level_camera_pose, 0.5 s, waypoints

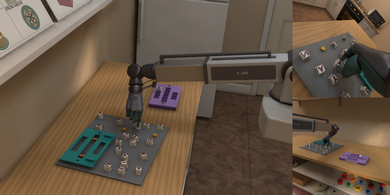R 7 895 1489, 0 100 0, 3 1 -100, 1, tips 15 35 122, 16 68 123, 7 34 82, -8 30 74, -17 31 66. Base. Camera 1753, 2 46 89, 100 -5 0
R502724622500600500503501400001t500500500i500500500m500500500r500500500l500500500 B500500500

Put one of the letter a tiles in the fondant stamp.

R510717651500600501452500412000t501508498i501492499m500498492r500498493l501499494
